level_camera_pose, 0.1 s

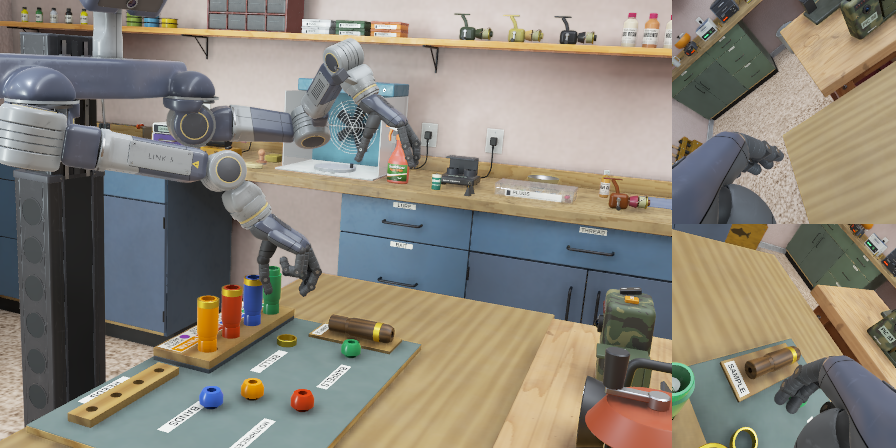R -67 393 1238, 1 100 0, 99 -1 15, 46, tips 15 16 125, 24 77 125, 6 77 126, -10 40 66, -21 39 59. L 117 196 1552, -1 100 0, -95 -1 32, 96, tips 15 12 123, 21 -106 124, 4 -106 125, -13 -107 122, -28 -104 102. Base. Camera 511, 1 22 98, 100 -6 0
R483598559501600500599499515046t500500500i500500500m500500500r500500500l500500500 L529549638499600500405499532096t500500500i500500500m500500500r500500500l500500500 B500500500

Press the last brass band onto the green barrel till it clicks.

R485610559501600500599499513046
